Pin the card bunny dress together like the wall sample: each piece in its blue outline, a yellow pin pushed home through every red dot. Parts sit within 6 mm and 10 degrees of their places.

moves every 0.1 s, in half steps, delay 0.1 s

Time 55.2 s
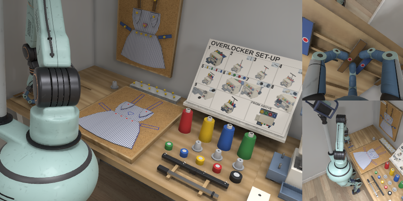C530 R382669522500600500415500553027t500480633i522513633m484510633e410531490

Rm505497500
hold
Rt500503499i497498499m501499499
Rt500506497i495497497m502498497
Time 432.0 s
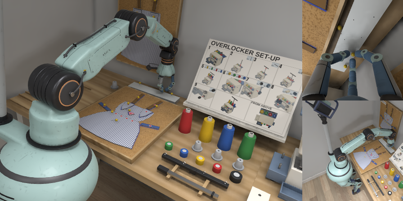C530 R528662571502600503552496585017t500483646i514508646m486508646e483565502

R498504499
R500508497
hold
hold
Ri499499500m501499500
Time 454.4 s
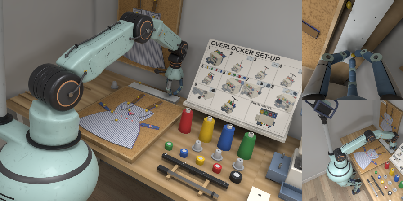C530 R539663564502600504552495585017t500484646i515508646m485508646e488566499

hold
hold
R499502502
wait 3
Rt500504501i495497500m504498501
Rm504498501
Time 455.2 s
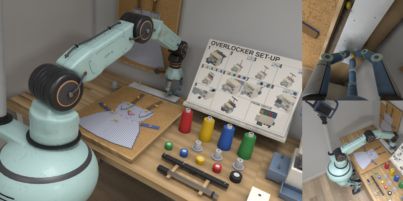C530 R539663564502600504552495585017t500484646i515509647m485508646e488566499

Rt500504501i495497500m505498500
Rt500506499i495497499m506497499
Rt500506499i495497499m506497499
Rt500502499i497498499m503498499
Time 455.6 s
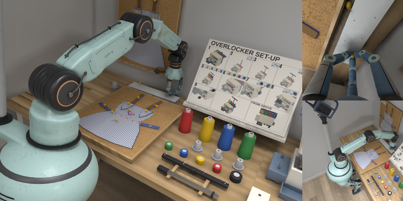C530 R539663564502600504552495585007t500489647i510506647m489506648e488566499

Rt500504498i493496496m507496496
Rt500506496i491495494m509495494
hold
hold
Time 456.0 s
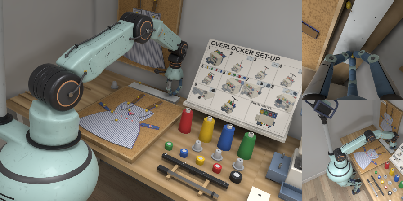C530 R539663564502600504552495585006t500490647i509505647m490505647e488566499

hold
Ri492496496
hold
hold
Rt500503499i496498498m504498498
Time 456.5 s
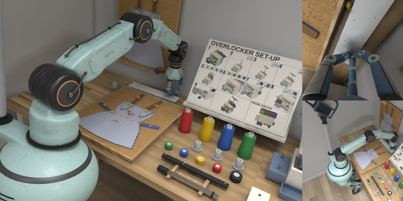C530 R539663564502600504552495585006t500490646i510505647m490506647e488566499

Rt500499500i499500500m500499500
Rt500498500i502501500m498501500
Rt500496500i504502500m497502500
Rt500496500m497502500
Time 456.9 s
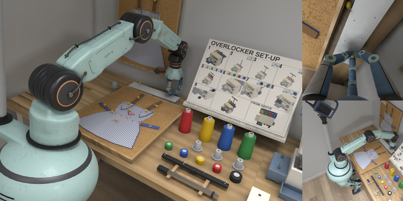C530 R539663564502600504552495585009t500488647i511506647m488506647e488566499

Rt500497500i503502500m497502500
Rt500498500
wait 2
R503498500
hold
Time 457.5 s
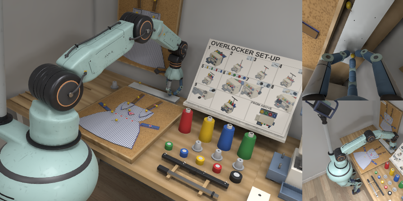C530 R539663564502600504552495586017t500484647i514508647m485508647e488566499

R500500500
hold
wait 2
Rt500505500i495497500m505497500
hold
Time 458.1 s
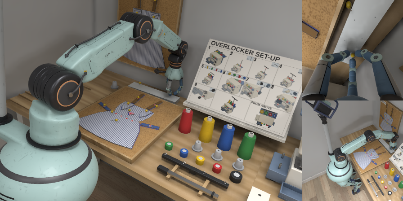C530 R539663564502600504552495585016t500485647i514508647m486508647e488566499

Rt500505500i495497500m506497500
Rt500505500i494497499m506497499
Rt500501500i498499499m503499499
Rt500504498i494497496m506496496
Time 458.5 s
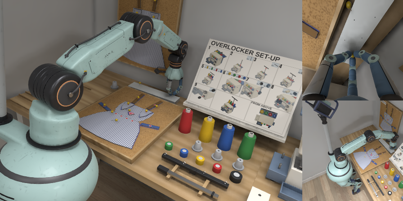C530 R539663564502600504552495585007t500489647i510505648m490506648e488566499

Rt500506496i491495494m509495494
hold
Ri492496496
hold
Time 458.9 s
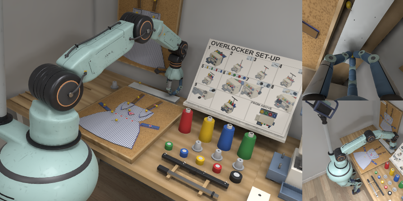C530 R539663564502600504552495585005t500490646i509505646m490505647e488566499

Rm508496496
hold
hold
R500496500
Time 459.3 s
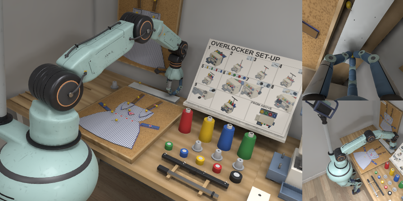C530 R539663564502600504552495585005t500490646i509505647m490505647e488566499

R500492500
R500486500
R500482500
R500478500
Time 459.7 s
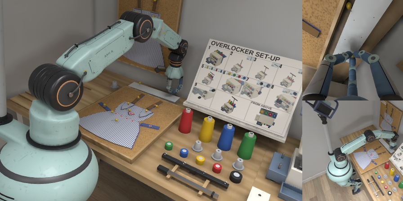C530 R539660564502600504552495585005t500490646i509505647m490505647e488564498

R500476500
R500482500
R500490500
R500496500
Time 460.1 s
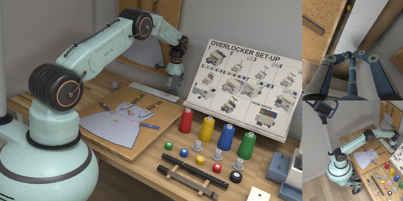C530 R539657564502600504552495585005t500490646i509505647m490505647e487563498

hold
hold
R493490480
R484482455
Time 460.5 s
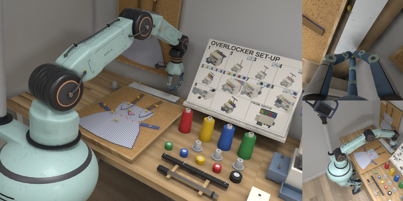C530 R538656563502600504552495586005t500490646i509505647m490505647e487560497

R473486426
R467496409
R464500402
R461500399497500500500
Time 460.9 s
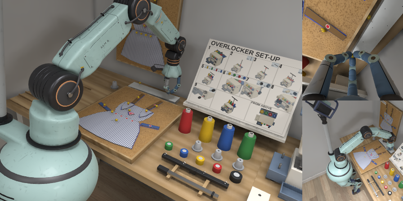C530 R532654545503600505552494585005t500490646i509505647m490505647e483543487

R463500401
R463500401
R464502399
R463502401497500500500
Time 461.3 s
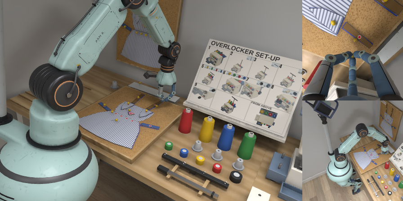C530 R524654523503600504552495586005t500490646i509505647m490505647e478530477

R463500401
R463500401
R464500402
R465500408
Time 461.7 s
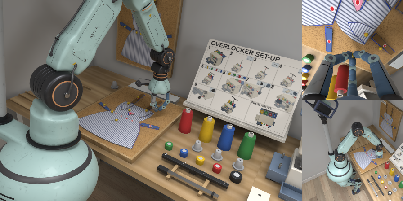C530 R516654501503600504552495586005t500490646i509505647m490505647e474521467

R472500425497500500500
R480502447
R491502473
hold
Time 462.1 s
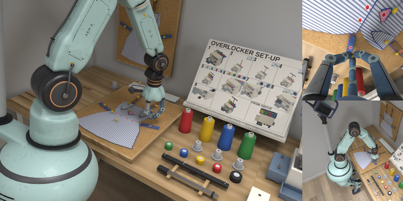C530 R512655489503600503551496586005t500490646i509505647m490505647e471518462

hold
hold
hold
R497506498
R494514498
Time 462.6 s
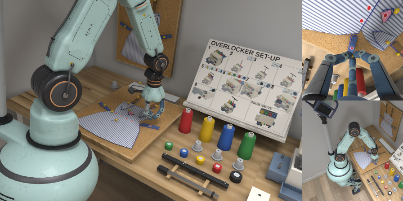C530 R512655489503600503552496586005t500490646i509505647m490505647e471518462

R496516499
R500514500
R500510500
R500506500
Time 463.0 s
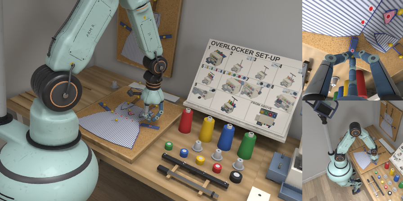C530 R511658488503600502551496586005t500490646i509505647m490505647e473519464

hold
hold
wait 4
R500502500
hold
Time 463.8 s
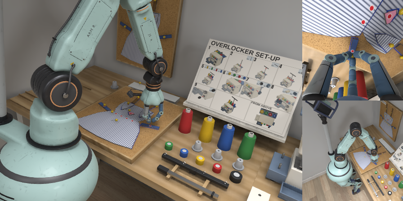C530 R511659488503600502552496586005t500490646i509505647m490505647e473520464

R500502500
hold
hold
R500502500
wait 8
Rt500508496i489494494m511494493
Rt500516491i479488485m522488485
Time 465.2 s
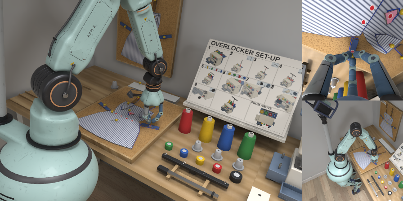C530 R511659488503600502552496586005t500490646i509505647m490505647e474520464

Rt500524483i469483473m531482473
Rt500526482i468482471m533482471
Rt500525483
Rt500524484
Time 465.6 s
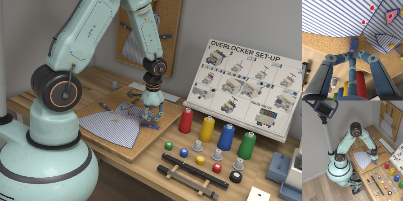C530 R511659488503600502552496586002t500492645i508504646m492505646e474520464

Ri468483472
Rt500523484
hold
R500500497504502501500
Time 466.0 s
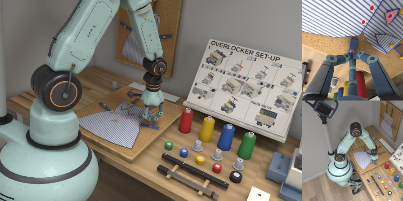C530 R511659488503600503552496586000t500496643i505503644m495503644e474520464

R500500497507502500500t500516489i476486479m524486479
Rt500497504i500500503m496502503
Ri503502502m496502502
Rt500500503
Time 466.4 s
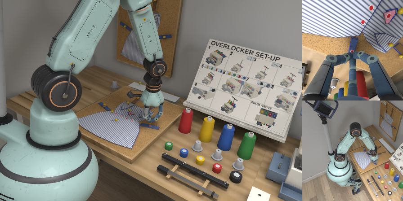C530 R511659488503600506552494585000t500493646i506503646m492505647e474520463

Rt500502499i495497497m506496497
Rt500503497i492495496m508495496
R500504500t500504497m508495496
R500508500t500504498
R500510500499500502500
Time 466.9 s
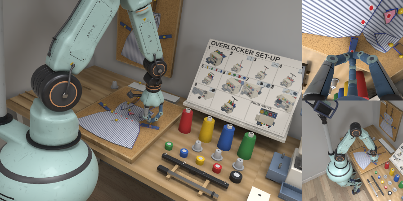C530 R511659488503600506552494585000t500493646i506504646m494504646e474520464

R500512500
R500512500497500500500
R500512500
R500514500
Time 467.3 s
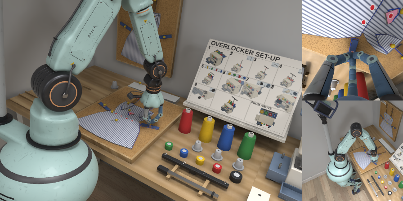C530 R511661488503600504552495585000t500493646i506504646m494504646e475521465

R500514497499498502500
R500512497
R500512500497500500500
R500512500
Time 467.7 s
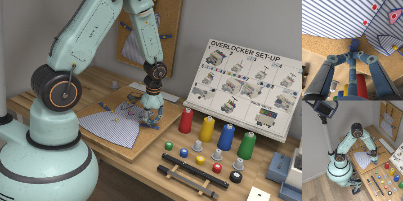C530 R511662488502600504552496586000t500493646i506504646m494504646e476522466

R500514497499500502500
hold
hold
R500504500
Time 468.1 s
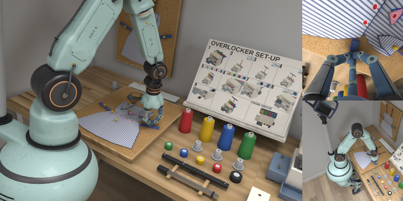C530 R511662488502600503552496586000t500493646i506504646m494504646e476522466

R500494503500500500500t500502499i497498499m503498499
R500476510t500498500i502501500m499501500
R496462525t500490500i510505500m491505500
R492468557t500490500m491505500
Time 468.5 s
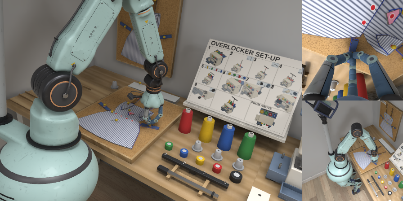C530 R511659490502600503552496585001t500492646i507505646m493505646e473520464

R487482586
R486492600499500502500i504502501m496502501
R485500605499500502500
R483504608t500499500
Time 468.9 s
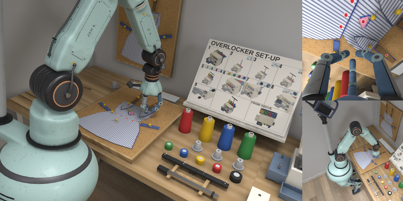C530 R508655508501600502552497585019t500482646i515509646m485509646e471523472

R483504608500500500500
R485504607
R484504609
R484504606499500502500
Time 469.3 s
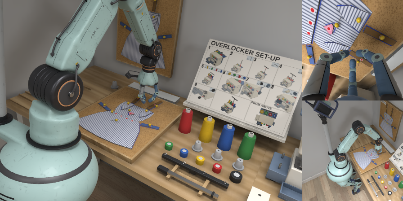C530 R504656532501600501552498585020t500482646i516509647m484509647e470530484

R484504606
R484504606
R483504608
R484504609
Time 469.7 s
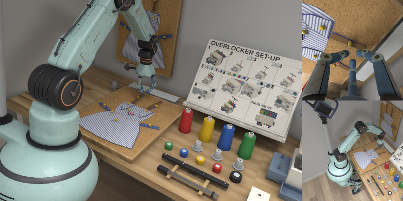C530 R500657555501600500552499585020t500482646i516509647m484509647e469542496

R485504607
R484504606500500500500
R484502599
R488502581
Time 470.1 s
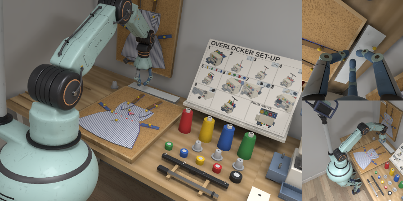C530 R496657578500600499552500585020t500482646i516509647m484509647e467559507

R493502558502500501500
R497500530
hold
hold
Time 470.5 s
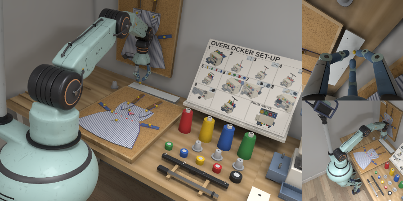C530 R495658589500600499552501585020t500482646i516509647m484509647e467568511

hold
hold
R502512501501500498500
R502524501
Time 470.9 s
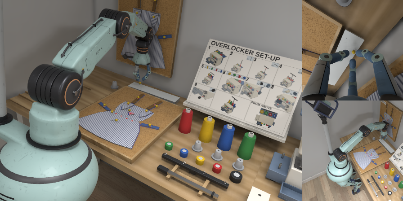C530 R495658589500600500552500585020t500482646i516509647m484509647e467568511

R502528501503498500500
R502522501
R502512501501500498500
hold
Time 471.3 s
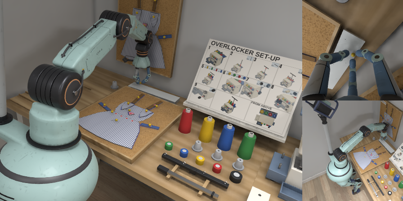C530 R495663589500600501551499586020t500482646i516509647m484509647e467570512

hold
hold
R500502500
hold
hold
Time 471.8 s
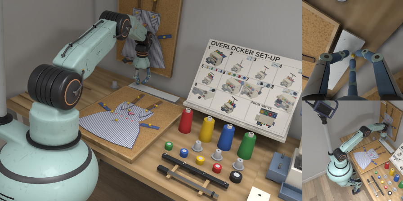C530 R495663589501600501552498586020t500482646i516509647m484509647e467570512

hold
Rt500504500i495497500m504497500
hold
Rm504497500
Rt500504501i495497500m505497500
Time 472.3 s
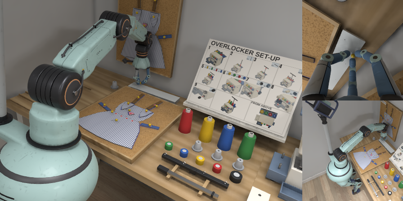C530 R495663589501600501552498586012t500485646i512507647m488507647e467570512

Rt500504501i495497500m505498500
Rt500505500i495497500m505498500
Rt500506499i500500499m500500499
Rt500503498i495497497m505498497
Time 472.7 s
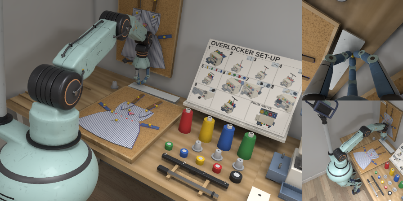C530 R495663589501600501552498586007t500489647i510505648m489505648e467570512

Rt500505497i490495494m510495494
Rt500505497i489494494
hold
hold
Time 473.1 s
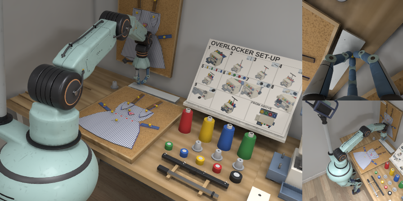C530 R495663589501600501552498586005t500490647i509505647m490505647e467570512

hold
Ri491496495
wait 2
R500498500
R500494500
R500486500
R500480500
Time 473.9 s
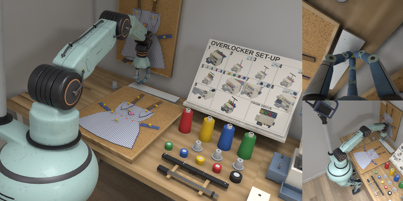C530 R495662589501600501552498586005t500490647i509505647m490505647e467569512

R500476500
R500476500
R500482500
R500490500
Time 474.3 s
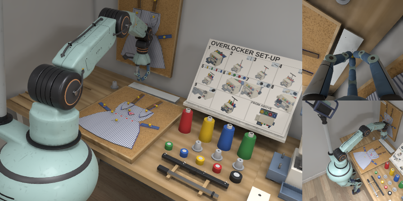C530 R495657589501600501552498586005t500490647i509505647m490505647e467566511

hold
hold
hold
R499488479i490496495m510497495
R497478452
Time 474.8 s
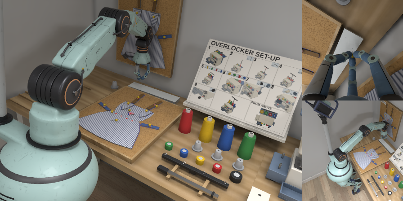C530 R495657589501600501552498586005t500490647i509505647m490505647e466563510

R496480424501500498500
R494492402501500498500
R495498392501500498500
R494502390
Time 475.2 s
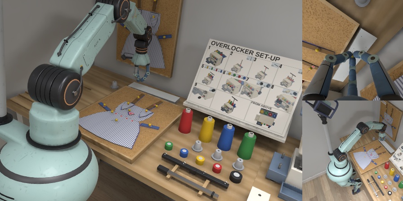C530 R495653571502600503551496586005t500490646i509505647m490505647e466544499

R494502387498500499500
R494502390500500497500
R493502391
R495500392498500499500
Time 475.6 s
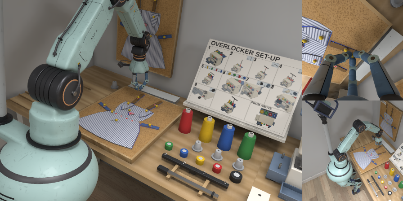C530 R494654547504600504551494586005t500490646i509505647m490505647e464530486

R496500391
R495502392498500499500
R495502392500500497500
R493500391
